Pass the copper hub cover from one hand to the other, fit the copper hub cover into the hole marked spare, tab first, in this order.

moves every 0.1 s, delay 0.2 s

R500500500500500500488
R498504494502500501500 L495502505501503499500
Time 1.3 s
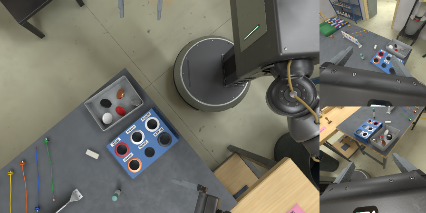C587 R483677331495560420400498505110e492659441 L503647193414548515531527591110e626617182

R495509485505501502468 L487506512501507496500
R491517472509502504500 L477511520502511493500
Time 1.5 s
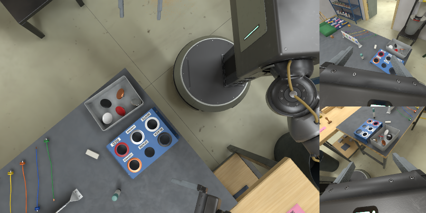C587 R482677330494562421400497505102e492659441 L502647194415549518534526591110e625617182

R487522462513503505464e472483448 L468515526503515491500
R485526457515504506500e472474441 L464517530504517490500
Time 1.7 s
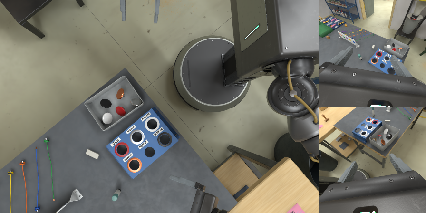C587 R481680326492565424400495506080e488658434 L499649197418552523539524589110e619617179

R485526457515504507473e476465438 L465517531504518490500
R486526457515504507500e480467436 L465515532504518490500
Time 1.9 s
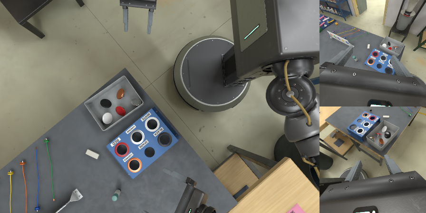C587 R478685318488571431401491508059e482654423 L492652203425557533551519584110e607620174

R486525459515503507479e486468432 L466515531503518490500
R485525458515504506500e492472428 L465515531504518490500
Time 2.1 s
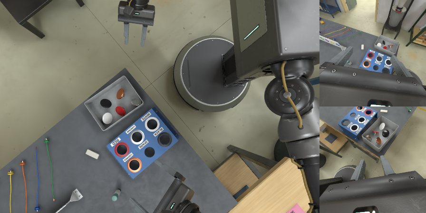C587 R475690309483577439401485509039e478648410 L485655209433560543562513577110e592627169

R485525457515504506500e497472426 L465516532504519490500
R485525458515504507500e504475426 L466515533503519490500e418516517
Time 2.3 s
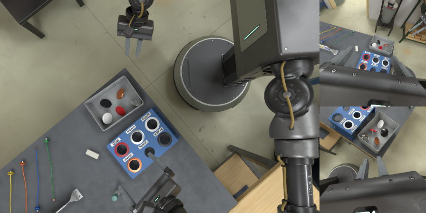C587 R472695301479582447402480509023e476642397 L478658215443563553572506569110e573640169

R486524459515503507500e511483425 L468514534503519490500e426496519
R486524460514503507500 L468513532502518490500e435481522
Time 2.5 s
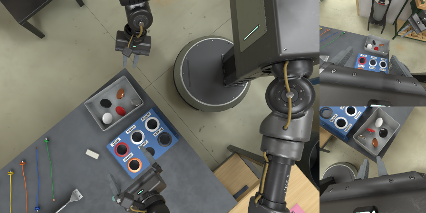C587 R469701290473587459404474509023e477637382 L470662222458565563582498557110e556645172

R486525460514504507500 L467514531503518490500e438474528
R487528468513504506500 L469513527502516491500e444469529
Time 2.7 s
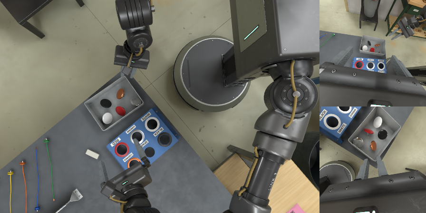C587 R466706283469589468405469508023e480635368 L464665229471566569588490546110e544642176

R490528479511503505500 L474511522502513492500e451470532
R494521491507502504500 L484506514501508495500e469477523
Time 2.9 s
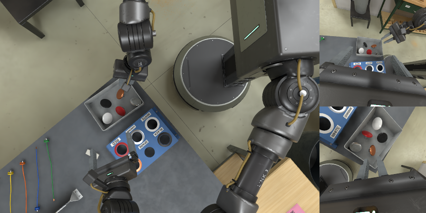C587 R463712276465591477406465507023e485636354 L457667234483566573592484535110e532636182

R498511498 L493503508e486488512
R499503501501500501500 Le497494503
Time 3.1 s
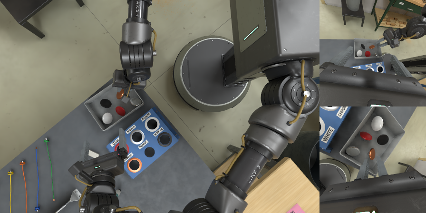C587 R462716275462591481407463507023e488638347 L454669236489566574593481530110e524631187

L501500500500500500500
hold
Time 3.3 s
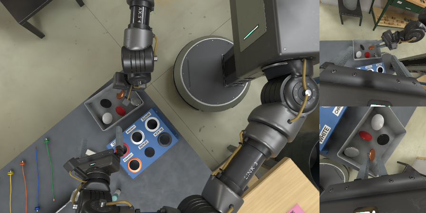C587 R462716275462591482408462507023e488638346 L455669237490566574593481530110e524630188

hold
R500500500
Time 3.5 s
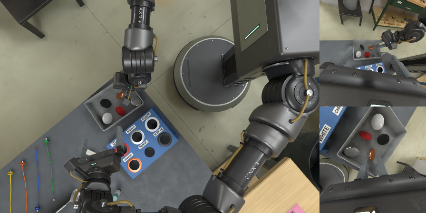C587 R462716275462591482408462506023e488638346 L455669236490566574593481530110e524630188

hold
hold
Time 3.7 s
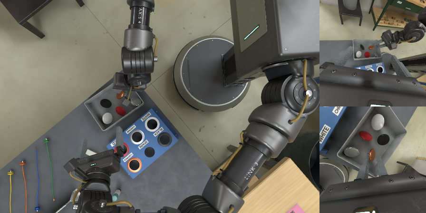C587 R462716275462591482408462506023e488639346 L454669237490566574593480530110e524630188

R501500500
R501500500
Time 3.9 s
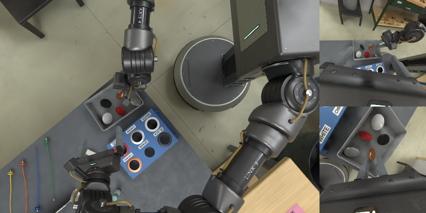C587 R462716275462591482408462506023e488639346 L455669237490566574593481530110e524630188

L500499501
hold
hold
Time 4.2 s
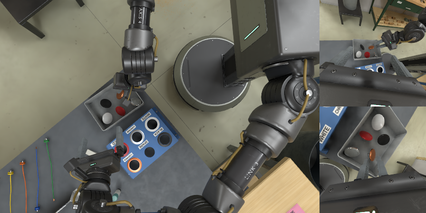C587 R462716275462591482408462506023e488639346 L454669237490566574593480530110e524630188

hold
R499507500500501500500
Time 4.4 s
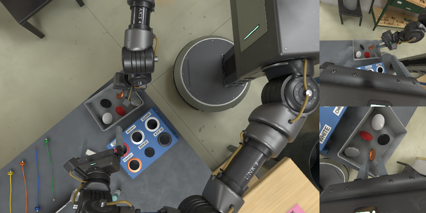C587 R462716275462591482408462506023e489639346 L455668237490566574593481530110e524629188

R497516499
R495523498
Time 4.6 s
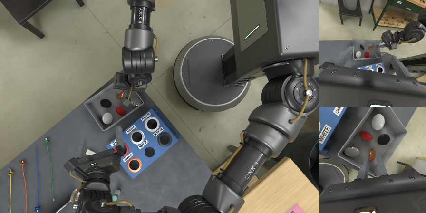C587 R462718275462591482408462507023e489639346 L455668237490566574593481530110e524629188

R494524497
R495521498
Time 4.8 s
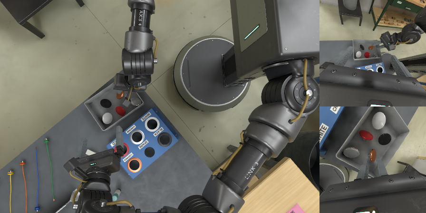C587 R461722274462591482408463507023e489642345 L455668237490566574593481530110e524629188

R496514498
R497507499
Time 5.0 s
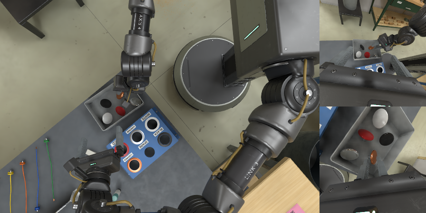C587 R460726274462591482408463507023e490645344 L454668237490566574593481530110e524629188

hold
hold
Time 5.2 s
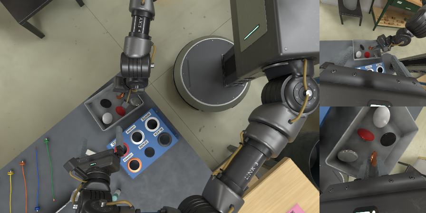C587 R459727274462591482408463507023e490646344 L455668237490566574593481530110e524629188

R500499501500501500477
R500500501
hold
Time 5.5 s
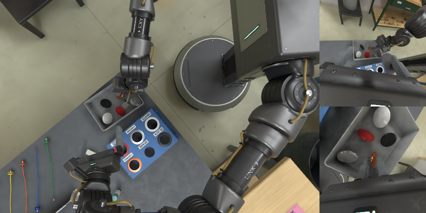C587 R459727274462591482408463507023e490646344 L455668237490566574593481530110e524629188

hold
hold
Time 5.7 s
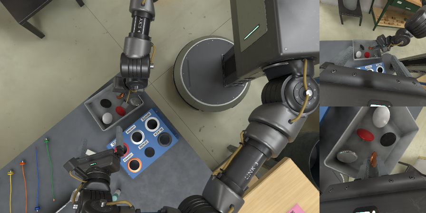C587 R459727274462591483408462508012e490646344 L455668237490566574593481530110e524629188

hold
hold
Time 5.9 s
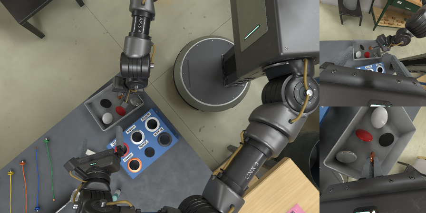C587 R459726274460590482408461508006e490645344 L455668237490566574593481530110e524629188

hold
hold
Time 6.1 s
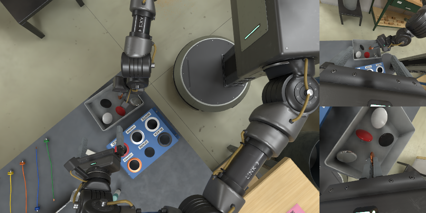C587 R459726274460590482408461508006e490645344 L455668237490566574593481530110e524630188

hold
hold
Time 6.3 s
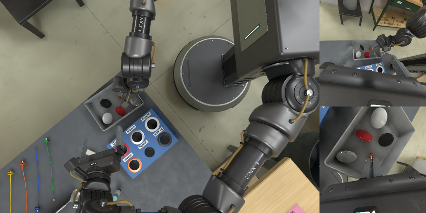C587 R459726274459590482409460508006e490645344 L455668237490566574593481530110e524630188

hold
R502495499 L498502504500501499494
R502484500500499498500 L496504508500502499483e495497504
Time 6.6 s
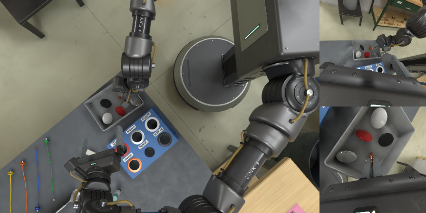C587 R459726274459590482409460508006e490645344 L455668237490566574593481530110e524630188

R498472500498495501500 L495506513500503498500e492494507
R495466501496490505500 L495507516500503498484e491494508
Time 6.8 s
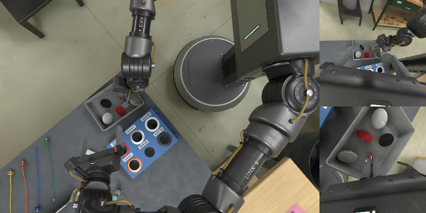C587 R459723273461590482408462508004e490644344 L454669238491566575593480529099e522629189

R494470501494487507500 L494507519501504498500e489493509
R493478501493485509500 L494507519501504498490e488494511
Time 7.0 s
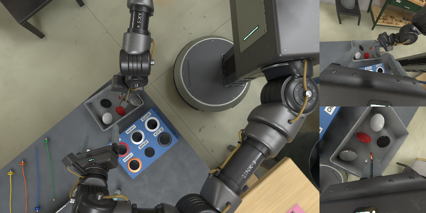C587 R458715274459588476409458501004e488639348 L453671242494566575594478527083e521628191

R492485501492484509500 L493508517501504498500e488494511
R493487500492484509500 L493508517500503498489e488496512
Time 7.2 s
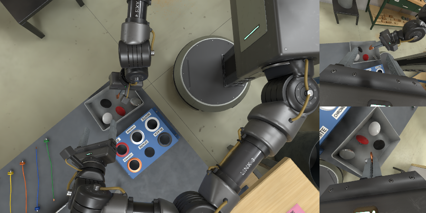C587 R457712274457585470411454496004e485637353 L452672245497566575594477524073e518626193

R494489501492485509500 L494508517500503498500e488496513
R494489501492485509500 L494507518501504498496e488494512
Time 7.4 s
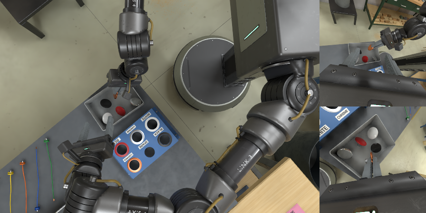C587 R455709274456580459416447488004e482636360 L450674249500565576594475522062e516625196

R494489501492484509500 L494507518501504498500e486496516
R494489501493484509500 L494508517501504498500
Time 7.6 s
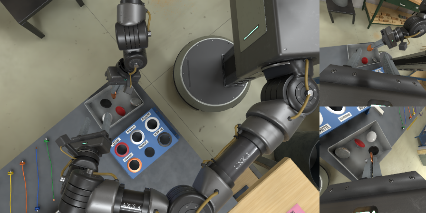C587 R455708274455576453420443484004e480636366 L449675251502565576595474519058e513624198

R494489501493484509500 L494508517501504498500
R495488500492484509500 L494508517501503498500
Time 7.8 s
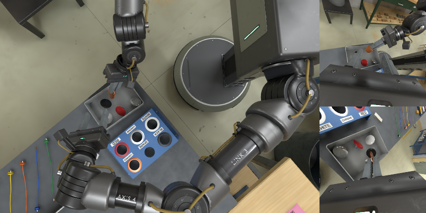C587 R453705274456571444426437478004e478637373 L448676255505565576595473517058e510624202

R495489501492484509500 L494507517500503498500
R495489501492484509500 L495508517500503498500
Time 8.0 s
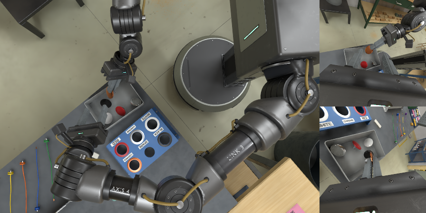C587 R452703274459565436432431474005e477638378 L447678258508564577595471514058e507624205

R495488502492485509500 L496509516500503499500
R495488502492485509500 L497510515501502499500
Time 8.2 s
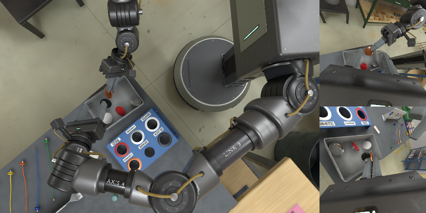C587 R451701274463558427442425470005e477639384 L446680262511564576595470511058e505625209

R496488501493485510500 L499509513501502499500
R496489501493484510500 L500509512
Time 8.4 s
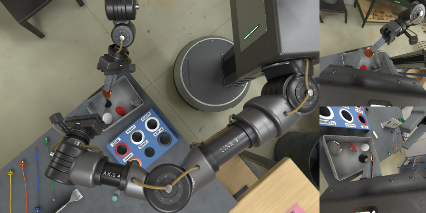C587 R450698275467552421450420468005e476640388 L445682265513563576594469510058e503626211

R496489501493484509500 L501510512
R496488503492485509500 L502510511
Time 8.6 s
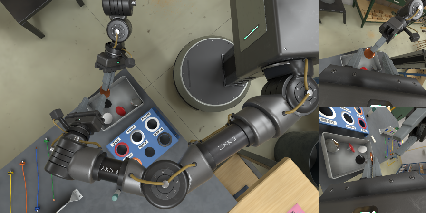C587 R449696275473546415459415467005e476642392 L445684267514563577594468509058e502627212

R497490502493487508500 L502508509
R498493502495490506500e500498503 L502507506
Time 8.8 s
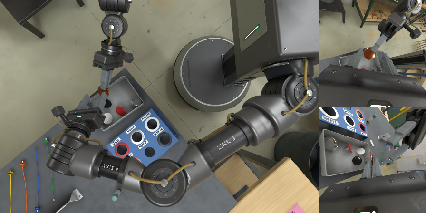C587 R449694275478542412465412467005e476643394 L445685269514563576594468509058e502629212

R499496500497493503500e500492499 L502505504
R500497500e500491498
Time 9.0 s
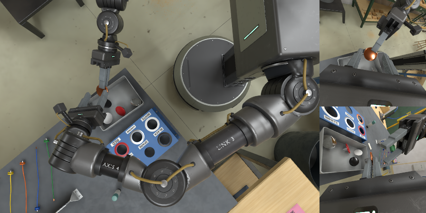C587 R448693276483537409472409468005e476644395 L446687271514563576594468509058e502630212

hold
hold
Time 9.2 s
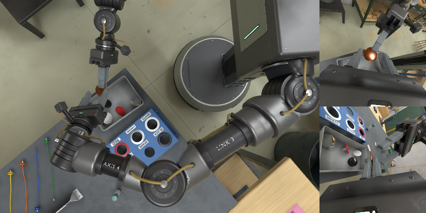C587 R448692275485536408473409469005e476642395 L446687271514563577594468509058e502631212

hold
hold
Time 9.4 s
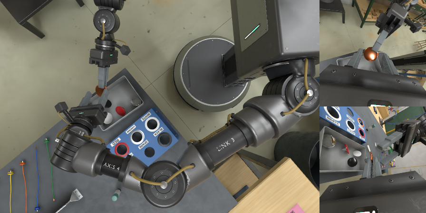C587 R448692276485536408473409469005e476641395 L446688271514563577594468509058e502630212

hold
hold
hold
